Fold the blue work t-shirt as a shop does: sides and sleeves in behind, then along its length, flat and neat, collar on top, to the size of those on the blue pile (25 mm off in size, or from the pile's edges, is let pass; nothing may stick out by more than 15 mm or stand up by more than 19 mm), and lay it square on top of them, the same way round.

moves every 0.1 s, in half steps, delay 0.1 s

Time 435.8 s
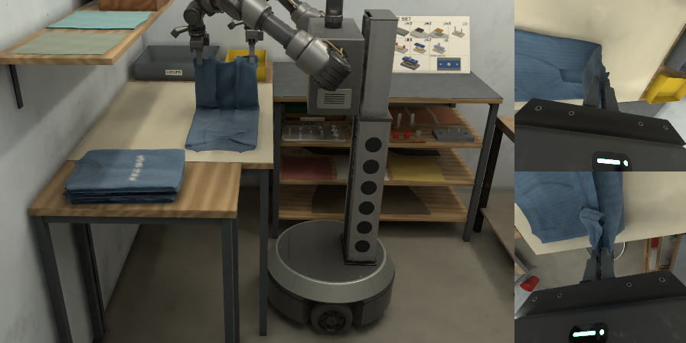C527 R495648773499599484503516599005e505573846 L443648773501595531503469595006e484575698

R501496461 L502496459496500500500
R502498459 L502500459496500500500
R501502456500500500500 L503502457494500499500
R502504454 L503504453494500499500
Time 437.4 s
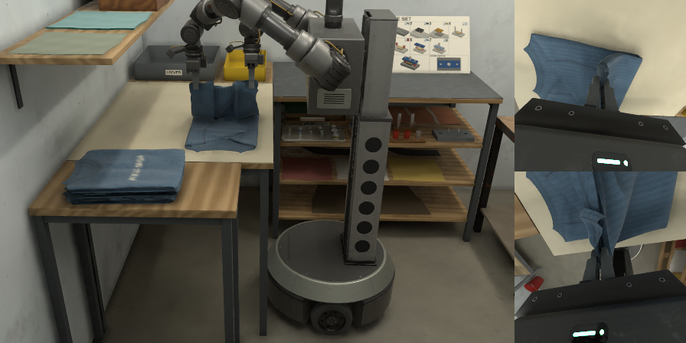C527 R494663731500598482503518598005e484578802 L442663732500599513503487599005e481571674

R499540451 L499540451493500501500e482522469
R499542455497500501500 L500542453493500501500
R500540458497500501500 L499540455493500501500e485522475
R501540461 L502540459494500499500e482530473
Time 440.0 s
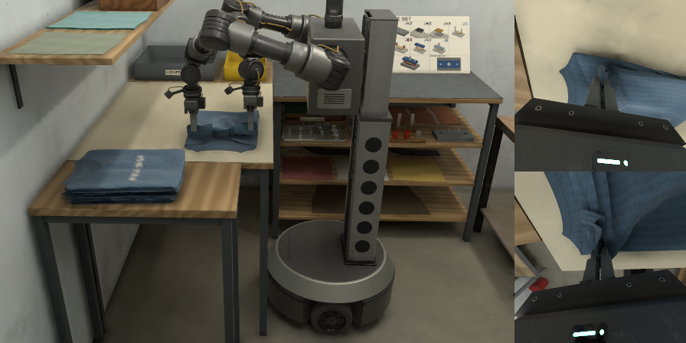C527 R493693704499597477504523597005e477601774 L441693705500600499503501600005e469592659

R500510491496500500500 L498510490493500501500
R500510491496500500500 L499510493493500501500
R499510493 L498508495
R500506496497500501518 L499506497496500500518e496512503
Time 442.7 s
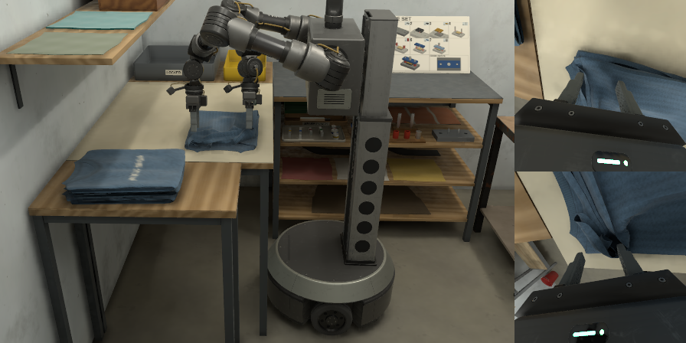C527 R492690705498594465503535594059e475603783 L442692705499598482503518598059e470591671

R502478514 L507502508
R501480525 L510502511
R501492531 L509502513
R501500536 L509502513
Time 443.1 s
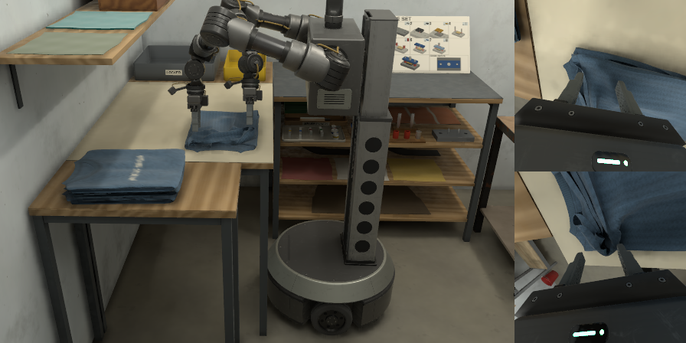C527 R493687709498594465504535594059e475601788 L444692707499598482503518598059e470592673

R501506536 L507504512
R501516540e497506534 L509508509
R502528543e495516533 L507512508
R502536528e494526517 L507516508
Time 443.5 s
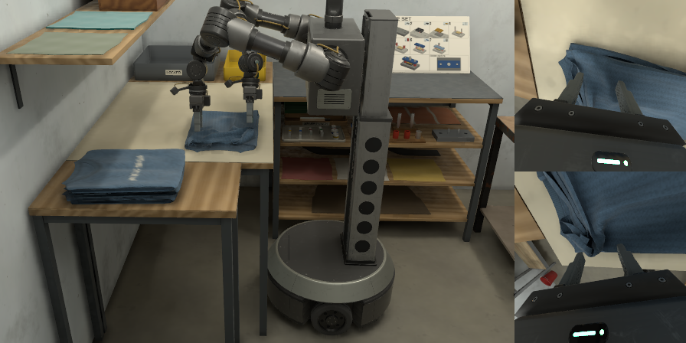C527 R493690717498594465503535594059e474602795 L446694709499598482503518598059e469593674

R502536505 L505516504
R501528485 L503516493
R499518475 L501512480
R499508471 L500506478
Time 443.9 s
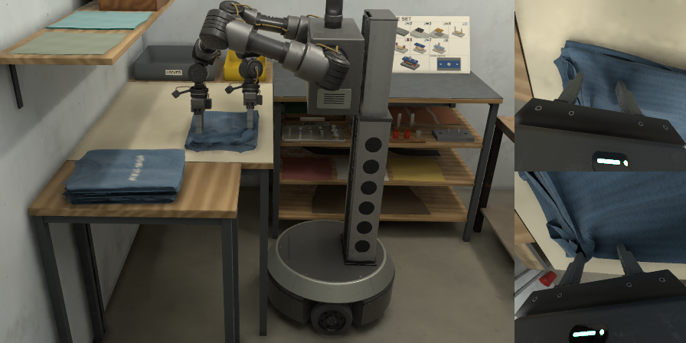C527 R493696716499594465504535594059e473607793 L446697708499598482503518598059e468595673

R499502471 L501502480
R500500471 L500500482
R500500471 L500500482
R500500473 L499500484502500501500
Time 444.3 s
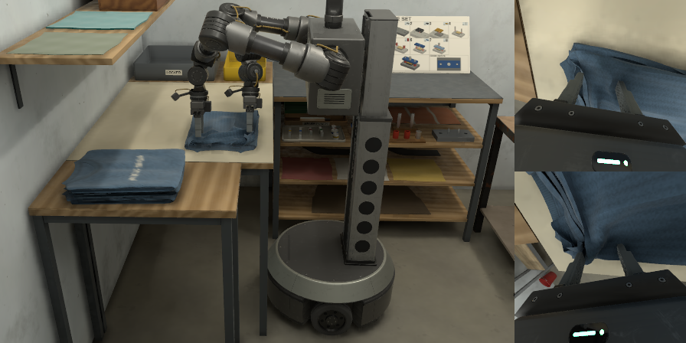C527 R493697710498594465504535594059e473608787 L446697705499598482503518598059e468594670

R500500473 L499500484
R500500473 L502500483
R499498471 L502500483
R499498471 L500500482501500498500
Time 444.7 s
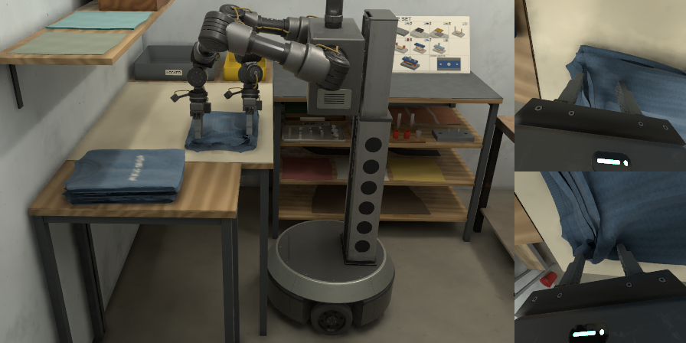C527 R492697705498594466504535594059e474608782 L446697701499599483503517599059e468594666

R500500471 L500500482
R500500471 L500500482
R500500473 L499500484
R500500473 L499500484
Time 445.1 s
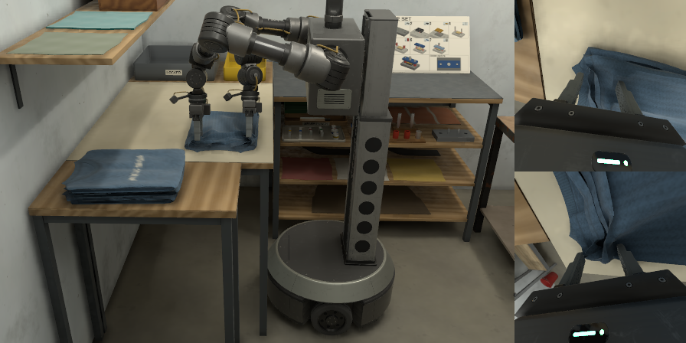C527 R492697699498594465504535594059e475609777 L446697698500599484503516599059e468594663

R500500473 L500500482
R499500471e507496472 L500500482502500501500e499508475
R500500473 L501500485e498514472
R500500482 L501500489
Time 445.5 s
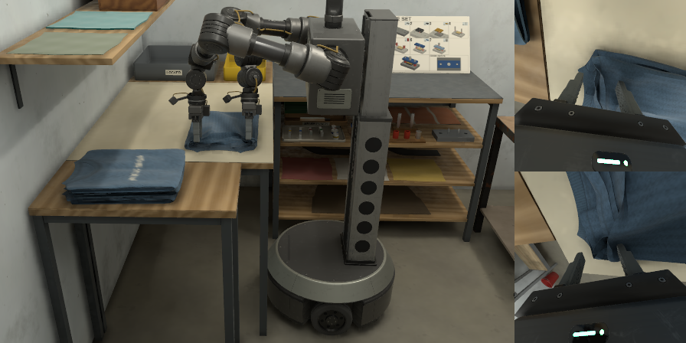C527 R492697693498594466504535594059e476609772 L446697694499599485503516599059e468595658

hold
hold
hold
hold
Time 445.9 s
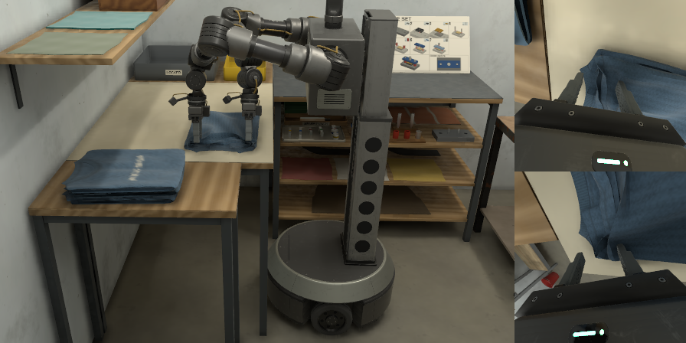C527 R492697693498594465503535594059e476609771 L446697694499599484503516599059e468596658

hold
hold
hold
hold
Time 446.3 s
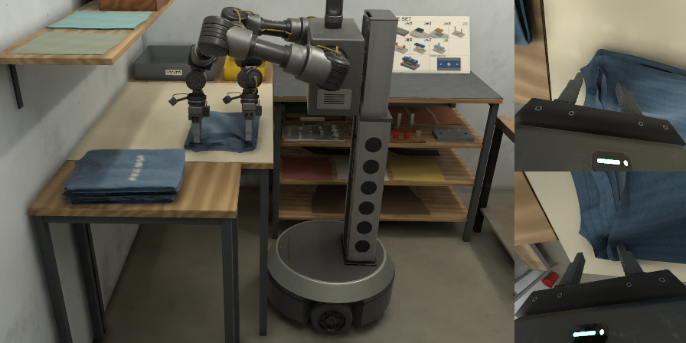C527 R492697693498594465503535594059e476609771 L446697694499599484503516599059e468596658

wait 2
R501500489 L503502490
R501502480 L507504481
R503502475 L509506473
R504502473 L509504473503500499500
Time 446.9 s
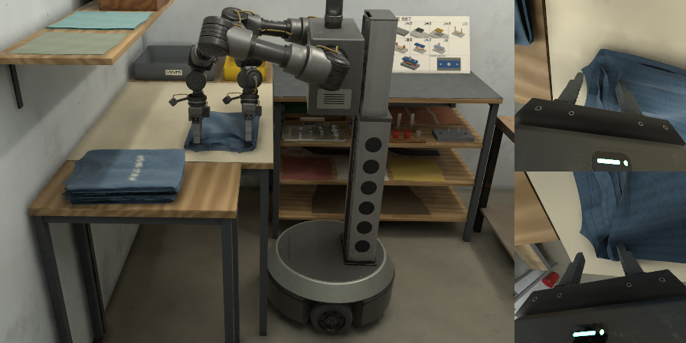C527 R492697690498594465504535594060e477609768 L447698692499599484503516599059e468596655

R501502474 L506504474
R501502474 L505504476
R501502476 L505504476502500501500
R503502475 L503504475
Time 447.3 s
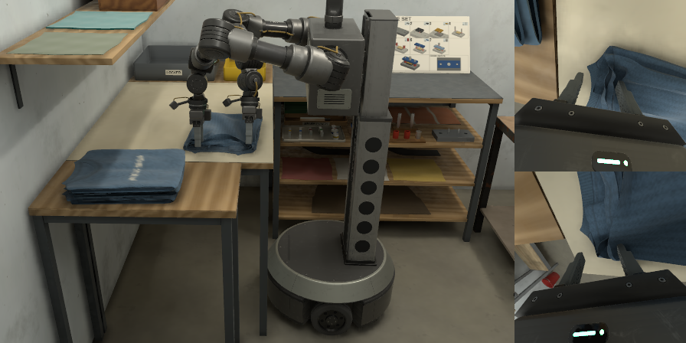C527 R492697685498594466503534594060e478610764 L448699686500599486503514599059e469596649

R503504475 L501502474
R501504474 L501502476
R501502476 L501502476503500499500
R501500474 L501502474
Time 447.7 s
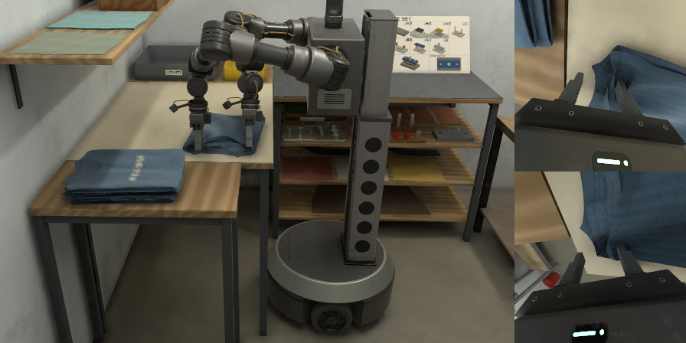C527 R492698680498594466503534594059e480611759 L448699681499599487503513599059e470597643

R501494470 L501496470504500500500
R500490467e502544481 L499490469
R500490478e497554492 L500492478e508502470
hold
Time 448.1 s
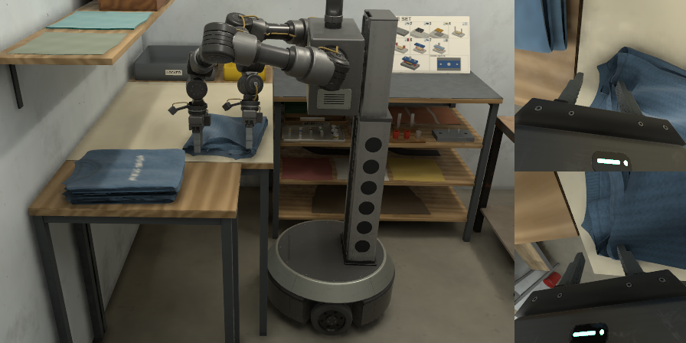C527 R493696674499594466503535594059e480617756 L448698675499599489503511599059e472596637

R497500501
L500498500500500500500
hold
hold
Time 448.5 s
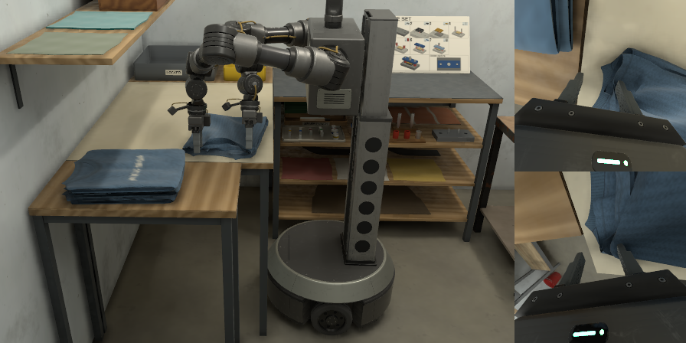C527 R492696674498594465503535594059e480618756 L448698675500599489503511599059e472597636

hold
hold
L501500503
R500494500500500500510 L501496503500500500511
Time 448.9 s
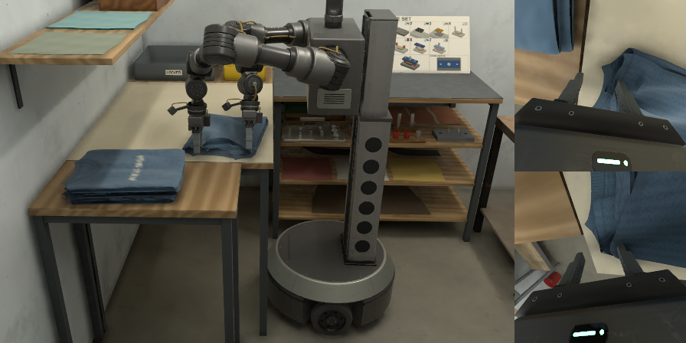C527 R492696674498594465504535594059e480618756 L448698675500599489503511599059e472597636

R500486500 L500488500
R500480500500498500500 L500478500
R501476503500496500500 L499476502500502500500
R502476505501490503500 L500476504500506500500
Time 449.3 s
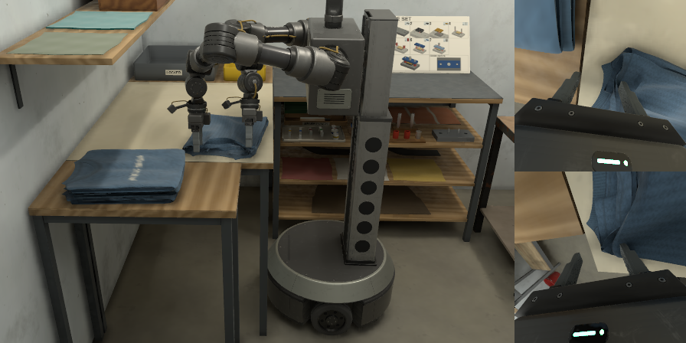C527 R492694674499594465503535594069e480615756 L448695675500599489503511599070e473595636

R500476509503482504500 L497476505503510499500
R499478511504474506500 L497476507503514499500
R498478513504472506500 L496476509503514499500
R499478515504470506500 L497478512501516498500
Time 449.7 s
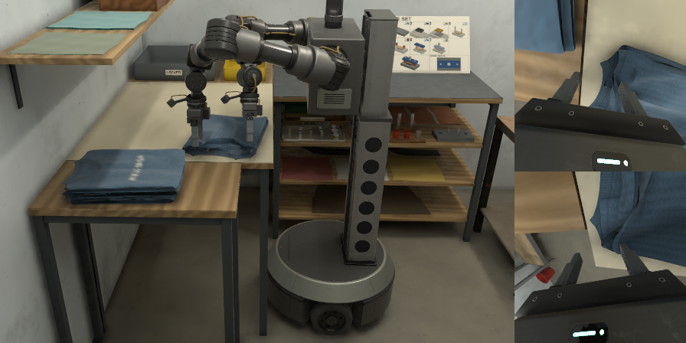C527 R492689676500594467489533594069e480611757 L447691676499600491511509599070e474592636

R498478519504470506500 L496478513501516498500
R498480523505468507500 L496480513504516497500
R497482525505468507500 L493480514503516499500
R498484528505468507500 L492482516503518499500
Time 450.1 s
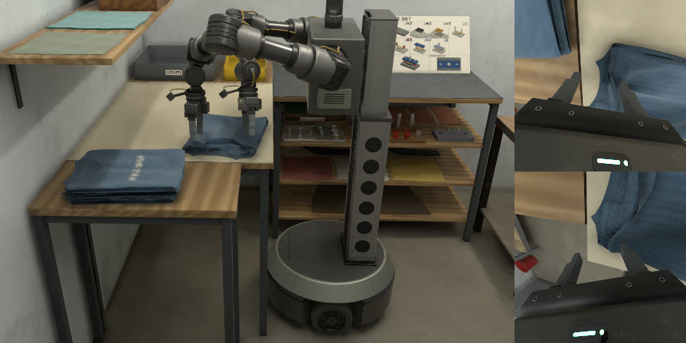C527 R492685680503595470467529590069e480605760 L446686679500600492522507597070e475589637

R498486532504466506500 L492484521503518499500
R496488536504464506500 L491486523504518497500
R495490538505464507500 L492488525504518497500
R494490539505464507500 L490490526503518499500
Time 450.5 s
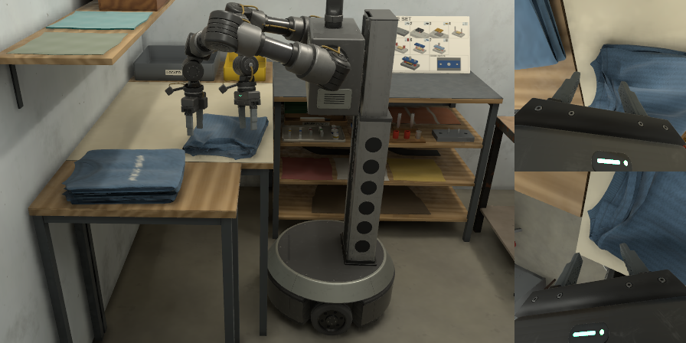C527 R491682686505596474445524580069e480601764 L445683683500600494534505594070e474588640

R495492542505464507500 L490490526503518499500
R494494546505464507500 L488492530503520499500
R494496550505464507500 L487492532503520499500
R494496550505464507500 L487496532501520498500e495492533
